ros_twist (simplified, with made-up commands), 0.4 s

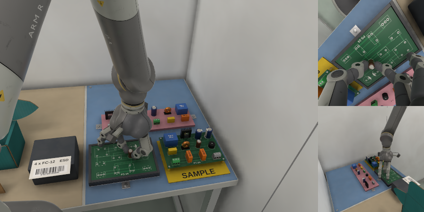R 439 -195 49, 3 4 -100, 60 80 5, 10, tips 0 -17 176, 30 95 176, 0 17 178, -30 95 176. Base. Camera -66 -209 633, 77 -10 -63, -8 -100 6

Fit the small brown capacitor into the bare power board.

twist: {linear: {x: 0.000, y: 0.000, z: -0.001}, angular: {x: 0.00, y: 0.00, z: 0.00}}
gripper: {position: 0.020}
thumb: {thumb_x: 0.000, thumb_y: -0.036, thumb_z: 0.008}
index: {index_x: 0.000, index_y: 0.002, index_z: -0.001}
middle: {middle_x: 0.000, middle_y: 0.046, middle_z: 0.014}
ring: {ring_x: 0.000, ring_y: 0.002, ring_z: -0.001}
cmd_vel: {linear: {x: 0.000, y: 0.000}, angular: {z: 0.000}}
